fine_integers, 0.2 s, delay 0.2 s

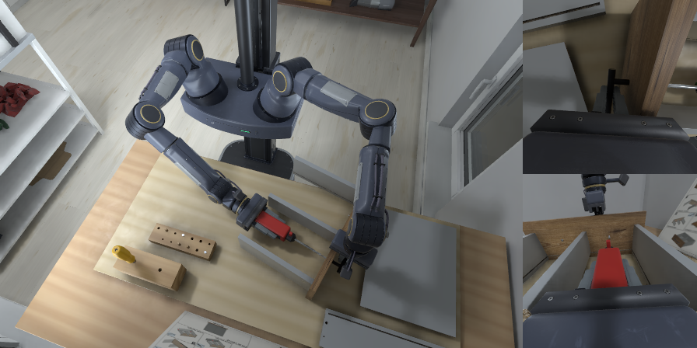R 524 293 79, 26 96 -11, 96 -27 1, 42. L 558 510 86, 5 0 -100, -26 -97 -2, 11. Base. Camera 854 364 988, -48 -17 -86, -31 95 -2
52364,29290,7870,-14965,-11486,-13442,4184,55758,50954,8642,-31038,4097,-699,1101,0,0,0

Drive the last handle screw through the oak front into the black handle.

52602,30309,7989,-14950,-11472,-13454,3204,55701,50935,8703,-31040,4093,-665,1,-4,-9,-3
